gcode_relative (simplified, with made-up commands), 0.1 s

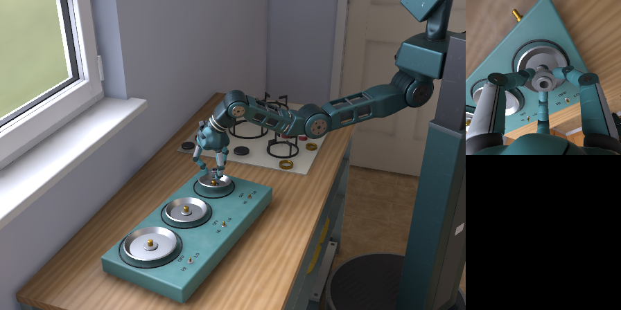R 352 589 115, 0 0 -100, -71 -70 0, 35, tips 0 -24 152, 23 13 152, -24 14 152. Base. Camera -829 1463 1004, 68 -54 -49, -63 -78 -1

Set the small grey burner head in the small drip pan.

G91 G1 X0.0 Y0.0 Z0.0 A0.0 B0.0 C0.0 S20.9
